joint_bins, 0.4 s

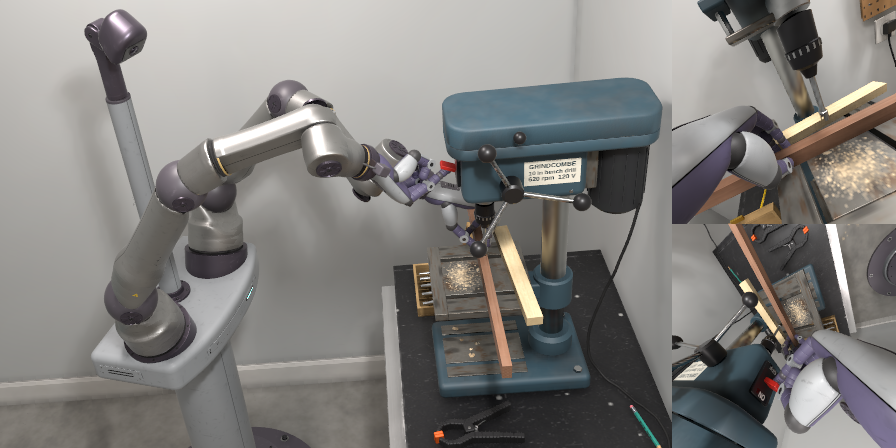R joints -24 31 52 9 55 149, 666 -48 500, 69 73 4, 1 5 -100, 0, tips 24 48 88, 23 58 139, 6 36 99, -11 31 89. L joints -25 43 85 -82 37 100, 706 46 264, 27 -13 -95, -92 -31 -22, 13, tips 18 -48 133, 25 -77 138, 5 -77 137, -11 -42 120. Camera 991 -1386 1330, -31 76 -56, 95 31 -11

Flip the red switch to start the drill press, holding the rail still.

128 128 128 128 128 128 0 128 128 128 128 124 126 128 128 128 128 128 128 128 128 129 127 128 129 81 127 141 131 128 129 128 128 129 128 128 128 128
